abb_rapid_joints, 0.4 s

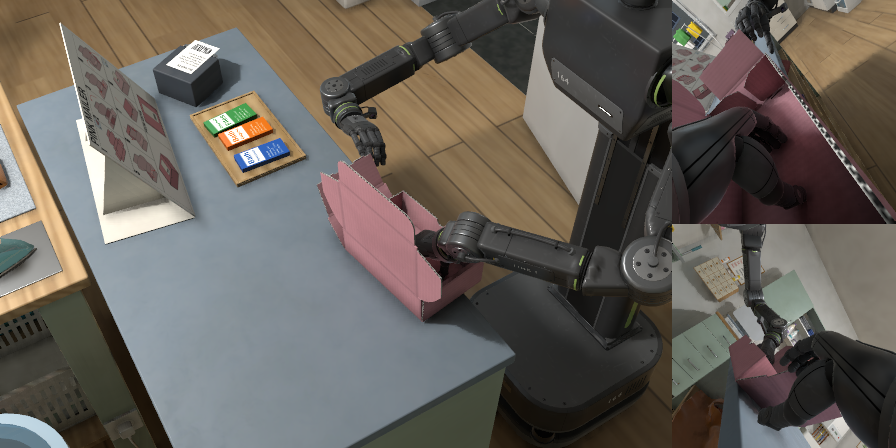R joints 11 44 -13 80 135 -79 -108, 453 -230 917, 25 76 -60, -8 63 77, 55, tips 13 6 105, 18 73 106, 3 73 105, -10 73 102, -23 75 91. L joints 60 35 -80 95 81 -50 -28, 488 30 874, 2 -1 -100, -18 98 -1, 54, tips 9 -6 104, 16 -73 105, 3 -72 105, -10 -73 102, -23 -74 92. Torso joints 756. Base. Camera 1077 806 2089, -30 -59 -75, -87 50 -5
T_ROB_R: MoveAbsJ [10.8,43.8,-13.3,80.2,135.4,-78.7,-108.0], vmax, fine, tool0;
T_ROB_R: g_MoveTo 55.1;
T_ROB_R: Set_thumb [12.5,5.6,104.9];
T_ROB_R: Set_index [17.7,73.1,105.6];
T_ROB_R: Set_middle [2.8,73.5,105.2];
T_ROB_R: Set_ring [-9.9,73.3,102.5];
T_ROB_R: Set_little [-23.5,75.4,91.4];
T_ROB_L: MoveAbsJ [60.4,35.0,-79.7,94.6,81.2,-50.0,-27.7], vmax, fine, tool0;
T_ROB_L: g_MoveTo 54.2;
T_ROB_L: Set_thumb [8.9,-5.8,103.8];
T_ROB_L: Set_index [16.0,-73.1,105.2];
T_ROB_L: Set_middle [3.1,-72.1,104.8];
T_ROB_L: Set_ring [-10.1,-73.2,101.9];
T_ROB_L: Set_little [-23.0,-73.9,92.1];
Set_torso [756.3];
Set_base [0.0,0.0,0.0];

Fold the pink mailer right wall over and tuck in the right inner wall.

T_ROB_R: MoveAbsJ [17.0,44.0,-19.7,76.4,135.7,-79.9,-113.8], vmax, fine, tool0;
T_ROB_R: g_MoveTo 55.3;
T_ROB_R: Set_thumb [12.5,6.3,104.8];
T_ROB_R: Set_middle [2.8,73.6,105.2];
T_ROB_R: Set_ring [-9.9,73.7,102.5];
T_ROB_L: MoveAbsJ [59.5,34.7,-80.2,93.5,81.5,-49.7,-28.7], vmax, fine, tool0;
T_ROB_L: g_MoveTo 53.7;
T_ROB_L: Set_thumb [12.4,-6.4,104.4];
T_ROB_L: Set_index [17.8,-72.1,105.7];
T_ROB_L: Set_middle [2.9,-72.5,104.8];
T_ROB_L: Set_ring [-10.1,-73.4,101.9];
T_ROB_L: Set_little [-22.9,-74.2,91.6];
Set_torso [755.5];
